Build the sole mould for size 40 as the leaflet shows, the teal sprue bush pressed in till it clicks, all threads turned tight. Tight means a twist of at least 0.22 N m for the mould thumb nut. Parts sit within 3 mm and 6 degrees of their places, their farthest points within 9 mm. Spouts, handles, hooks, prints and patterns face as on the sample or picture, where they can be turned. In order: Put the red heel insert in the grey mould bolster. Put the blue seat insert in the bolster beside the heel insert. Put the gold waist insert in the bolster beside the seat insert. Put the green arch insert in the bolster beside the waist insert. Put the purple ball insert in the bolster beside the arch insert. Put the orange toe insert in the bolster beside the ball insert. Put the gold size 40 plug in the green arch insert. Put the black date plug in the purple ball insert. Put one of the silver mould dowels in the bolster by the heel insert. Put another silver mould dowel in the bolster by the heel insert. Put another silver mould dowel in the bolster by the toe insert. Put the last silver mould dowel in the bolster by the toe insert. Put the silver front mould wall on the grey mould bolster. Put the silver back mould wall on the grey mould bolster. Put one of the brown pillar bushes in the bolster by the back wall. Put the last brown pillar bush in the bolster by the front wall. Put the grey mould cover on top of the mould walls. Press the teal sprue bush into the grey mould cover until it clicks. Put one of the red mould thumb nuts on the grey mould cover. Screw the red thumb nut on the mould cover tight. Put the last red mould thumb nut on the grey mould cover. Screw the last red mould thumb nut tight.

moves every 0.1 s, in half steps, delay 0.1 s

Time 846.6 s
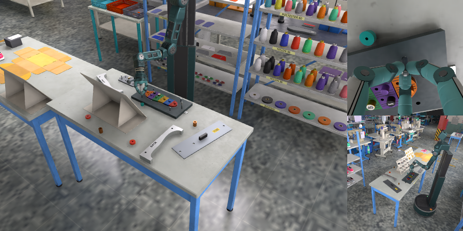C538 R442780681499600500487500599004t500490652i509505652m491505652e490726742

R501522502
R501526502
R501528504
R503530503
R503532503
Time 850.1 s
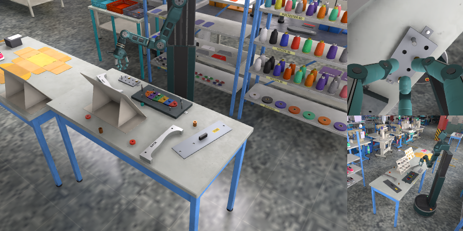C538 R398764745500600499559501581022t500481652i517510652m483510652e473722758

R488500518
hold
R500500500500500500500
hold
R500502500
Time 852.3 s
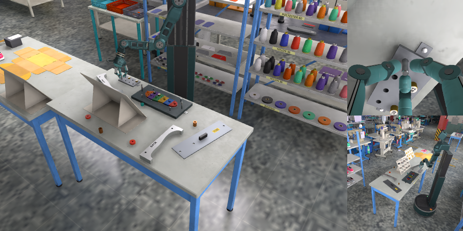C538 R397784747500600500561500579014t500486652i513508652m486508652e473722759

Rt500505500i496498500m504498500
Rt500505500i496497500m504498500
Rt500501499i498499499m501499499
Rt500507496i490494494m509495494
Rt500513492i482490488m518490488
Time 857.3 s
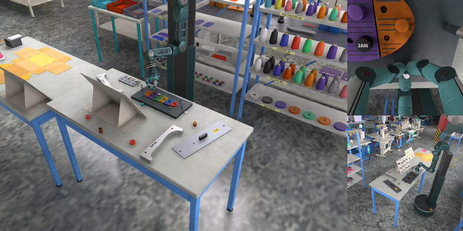C538 R461785704498600502462497592003t500493650i509505651m490506651e508730758

R501508502t500507496i489494494m511494494
R500498500500500500500t500499500i499500500m501500500
R500498500t500499500i501500500m499500500
R500498500t500498500
R500496500t500498500i501501499m499501499
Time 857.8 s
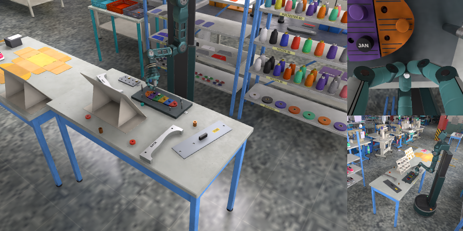C538 R461785704498600502462497592007t500490651i511506652m488507652e509730758

R498494501t500497500i502501499m498501499
R498480501t500490501i508505500m492505500
R497464499t500484501i513508501m487508501
R492450501500506500500t500480501i516509501m483510501
R478442504499516498500t500480501i517510501m483510501
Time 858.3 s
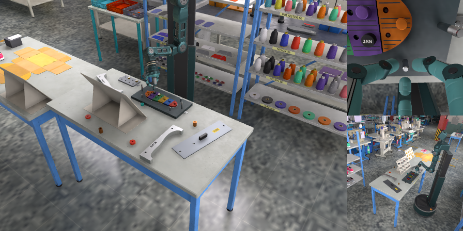C538 R460778705498600502463498593036t500474652i523513652m477513652e508730758

R448446514499534498500t500481501i517510501m483510501
R418456521500548500500t500481500i517510500m483510500
R398474525500558500500m488507500
R390490526499562498500m494504500
R386498527500564500500t500497500
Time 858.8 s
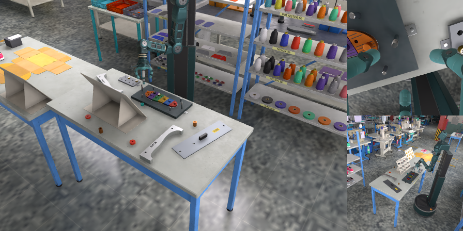C538 R439768710500600501505499600084t500450652i543525652m456525652e498729753

R384500528500562500500
R387500529499560503500
R389500529499560503500
R386502527501558502500
R386502527500554500500
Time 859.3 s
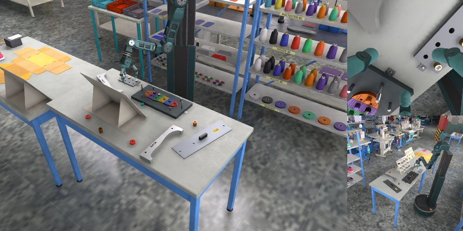C538 R409768717501600500558499582086t500449653i544526652m456526653e480725750

R386500527499548503500
R388500527499544503500
R398500525501536502500
R412500522501528502500
R435502515501520502500
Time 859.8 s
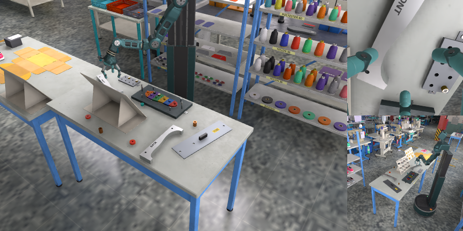C538 R381768724501600499583499555086t500449653i544526652m456526653e460714748

R456502509501512502500
R480500504
hold
R502500499
hold
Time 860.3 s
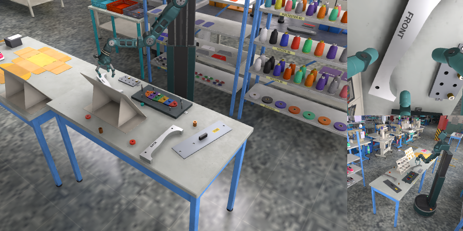C538 R375768726501600500586500551086t500449653i544526652m456526653e455710747

R500504500
R502516499
R502534499501500502500
R504552499501502502500
R504562500
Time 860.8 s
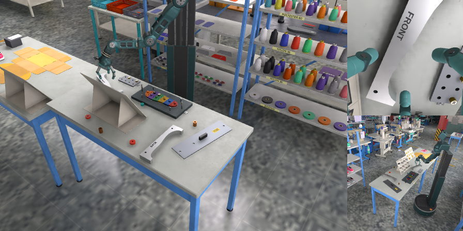C538 R376775726500600500586500550086t500449653i544526652m456526653e455711747

R503558501
R500548500
R500540500
R500534500
R500520500
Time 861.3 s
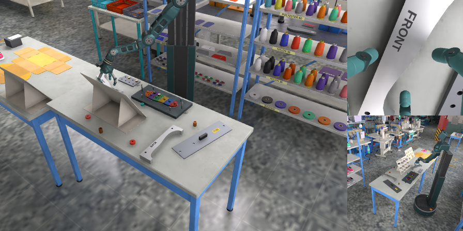C538 R376788726500600500587500550086t500449653i544526652m456526653e453708747

hold
hold
hold
Rt500507500i481489500m519489500
Ri486492504m513493504
Ri486492504m513493504
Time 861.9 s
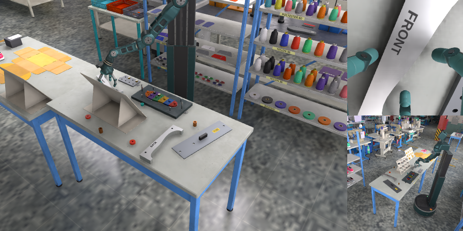C538 R376789726500600500587500550072t500452653i537521653m463521653e452708747

Ri485491501m514492502
Rt500502500i481489498m518490499
Rt500503499i482490496m520489496
Rt500504499m514492496
Rt500504499
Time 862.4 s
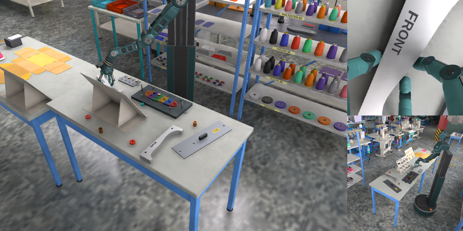C538 R376789726500600500587500550035t500455652i514508654m486508654e452708747

Rt500505500i494496498
Ri492495497m504498499
Ri490494496m506497498
Rt500506499i489494494m507496497
Rt500501499i496498499m501500499
Ri495497500
Rt500501500i495497500
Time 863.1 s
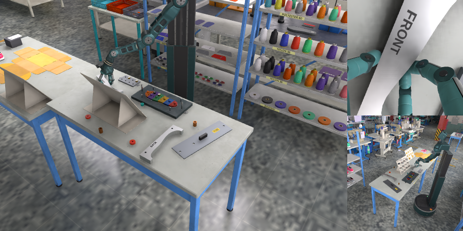C538 R376789726500600500587500550029t500454652i510506654m491505652e452708747

Rt500501500i494496499
Rt500518496i478488484m520488486
Rt500537487i463478462m536479466
Rt500549477i456474442m542476449
Ri458475445
Ri457475445m540477450
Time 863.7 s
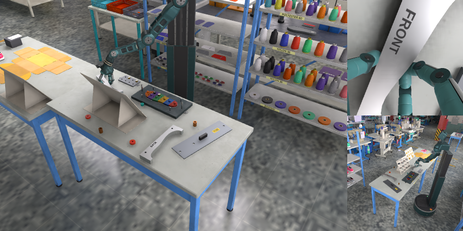C538 R376789726500600500587500550021t500455652i505503652m496503650e452708747

hold
R500496500
R500484500
R500472500
R497456499
R500446496
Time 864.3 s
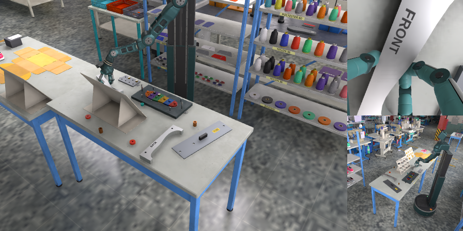C538 R376786726501600500586499550021t500455652i505503652m496503650e454710747

R514430482499496503500
R527424459499490503500
R544438431501482502500
R559464408500476500500
R569482396498474501500
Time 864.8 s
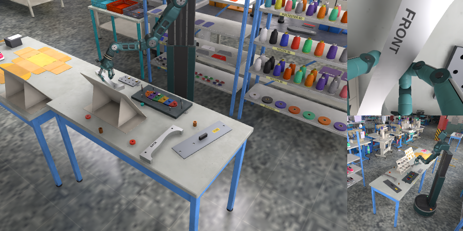C538 R383772715500600501582500558021t500455652i505503652m496503650e462715743

R567488396499474503500
R564492406498474501500
R556492418498478501500
R541492439498484501500
R525490460498490501500
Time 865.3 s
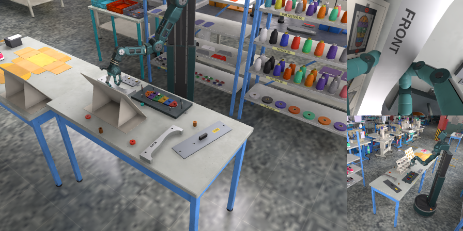C538 R399772690500600501567500574021t500455652i505503652m496503650e469717735

R512490482498494501500
hold
hold
hold
hold
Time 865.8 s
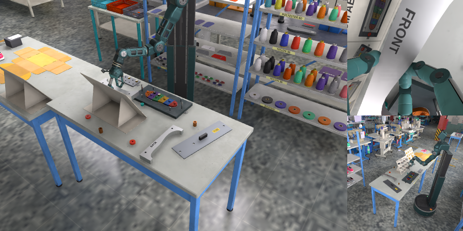C538 R401772687500600500564500577021t500455652i505503652m496503650e469717734

hold
R503490501
hold
R503490501499500503500
hold
hold
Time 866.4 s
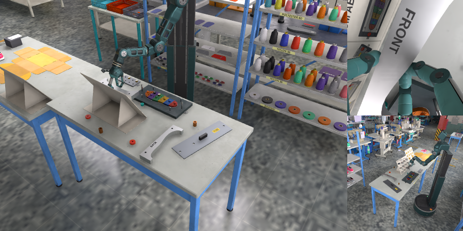C538 R401772687499600500564500577021t500455652i505503652m496503650e470717734

B498500496
R501492502 B491500485
B482500469
R500490511 B473501453
B466502440
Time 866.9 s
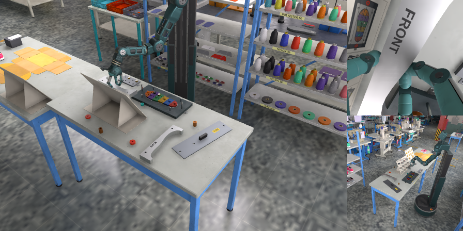C538 R395772701499600501570500572021t500455652i505503652m496503650e467717744

R500488513 B461502431
B458503429
B458503429
R503490498 B461503433
B466502442
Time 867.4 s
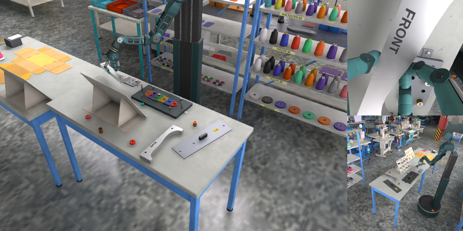C538 R385772755500600500586500551021t500455652i505503652m496503650e465717777

B473501454
R503492494 B481501468
B491501483
B501500492
R501494490 B514500489
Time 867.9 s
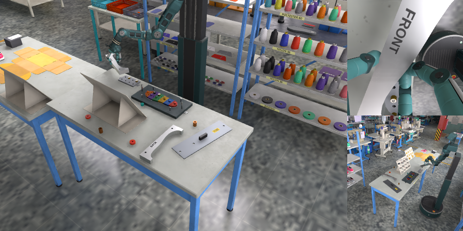C538 R385771777499600500591501542021t500455652i505503652m496503650e467717790

R500494492 B526500476
R497494497 B538499464
B548498453
B557498446
B563497442
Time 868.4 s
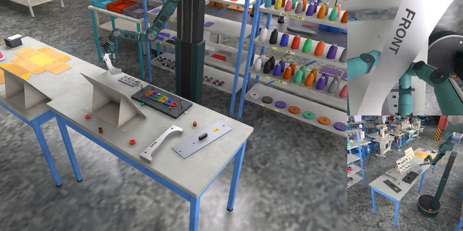C538 R369771778499600500595500530021t500455652i505503652m496503650e452717780

R498492499 B566497439
B566496437
B565496439
B562496443
B555497451
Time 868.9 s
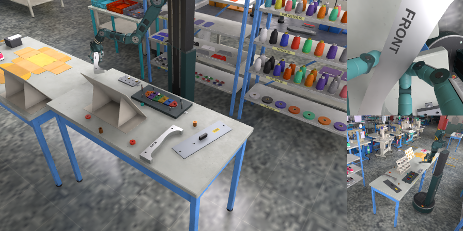C538 R344772785500600501600500508021t500455652i505503652m496503650e426717769

B546498458
R504490500 B536498468
B525499477
B512499489
R506488500
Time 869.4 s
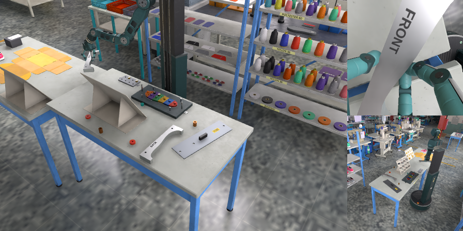C538 R332772790500600501600500497021t500455652i505503652m496503650e412717766

hold
R506488500
hold
hold
hold
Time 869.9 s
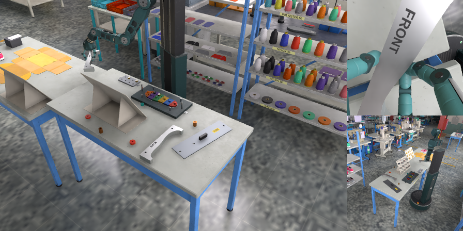C538 R333772790500600501600500497021t500455652i505503652m496503650e413717766

hold
hold
R510480482499490502500 B500500500
R513474458499478502500
R516476426501462502500
